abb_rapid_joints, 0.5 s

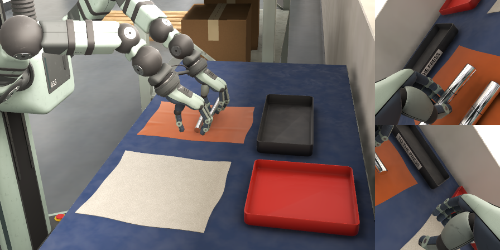R joints 134 35 48 93 48 -6 -38, 597 -215 83, 1 0 -100, 99 13 1, 40, tips 12 13 105, 18 65 105, 3 65 105, -10 66 102. L joints 136 -15 25 80 20 -17 8, 612 -8 42, 0 0 -100, -100 9 0, 12, tips 12 -25 104, 17 -50 105, 2 -50 105, -11 -49 102. Torso joints 571. Base. Camera 858 -1255 606, -23 87 -43, 97 23 -4
T_ROB_R: MoveAbsJ [133.9,34.9,48.0,93.0,48.1,-5.8,-38.5], vmax, fine, tool0;
T_ROB_R: g_MoveTo 39.6;
T_ROB_R: Set_thumb [12.4,13.1,104.5];
T_ROB_R: Set_index [17.9,65.2,105.2];
T_ROB_R: Set_middle [3.3,65.2,105.3];
T_ROB_R: Set_ring [-10.2,65.6,102.3];
T_ROB_L: MoveAbsJ [135.7,-14.6,24.5,79.9,19.8,-17.1,7.9], vmax, fine, tool0;
T_ROB_L: g_MoveTo 12.3;
T_ROB_L: Set_thumb [12.1,-24.9,104.5];
T_ROB_L: Set_index [17.1,-49.9,105.1];
T_ROB_L: Set_middle [2.5,-49.7,104.7];
T_ROB_L: Set_ring [-10.6,-49.2,101.7];
Set_torso [571.3];
Set_base [0.0,0.0,0.0];

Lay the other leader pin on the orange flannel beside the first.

T_ROB_R: MoveAbsJ [134.1,35.0,48.0,93.1,48.1,-5.7,-38.4], vmax, fine, tool0;
T_ROB_R: g_MoveTo 39.9;
T_ROB_R: Set_thumb [12.5,13.7,104.5];
T_ROB_R: Set_middle [3.3,65.4,105.3];
T_ROB_R: Set_ring [-10.2,65.7,102.3];
T_ROB_L: MoveAbsJ [131.1,-13.4,26.7,78.4,23.1,-13.9,5.2], vmax, fine, tool0;
T_ROB_L: g_MoveTo 0.2;
T_ROB_L: Set_thumb [11.9,-46.1,96.6];
T_ROB_L: Set_index [16.8,-37.7,100.5];
T_ROB_L: Set_middle [3.7,-44.5,102.6];
T_ROB_L: Set_ring [-10.1,-46.0,100.5];
Set_base [0.0,0.2,0.0];
